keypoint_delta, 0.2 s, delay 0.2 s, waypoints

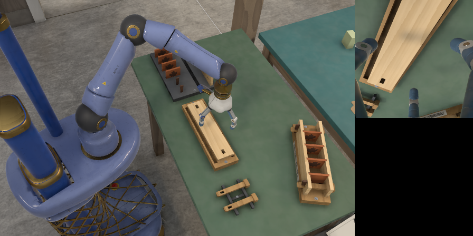R 142 1057 778, -3 100 3, 92 2 40, 119, tips 0 -68 147, 58 34 147, -59 34 147. Base. Camera 1153, -1 81 59, 100 1 0

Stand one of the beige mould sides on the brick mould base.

R497503500504500501496500497t500500500i500500500m500500500 B500500500
